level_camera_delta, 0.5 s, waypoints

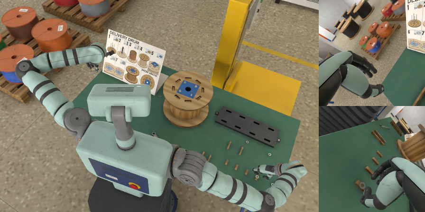R 493 1252 441, -1 100 0, -87 0 50, 11, tips 14 23 91, 14 56 91, 5 36 62. L -349 941 902, 0 100 0, 72 0 -69, 27, tips 13 -20 104, 18 -59 105, 3 -59 105. Base. Camera 1289, -1 82 57, 100 1 0

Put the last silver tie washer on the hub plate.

R494532505501500501501t500500500i500500500m500500499 L500500500500500500501t500500500m500501500 B500500500
